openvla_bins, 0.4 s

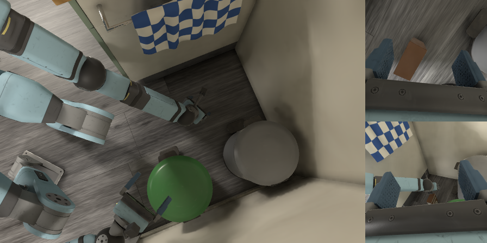R -81 180 791, 62 -77 17, 78 62 0, 94. L 67 -59 1287, 33 -23 92, 73 68 -9, 94. Camera 1504, -1 -13 -99

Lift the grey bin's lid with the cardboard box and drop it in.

128 131 153 128 128 128 255 128 131 153 128 128 128 255
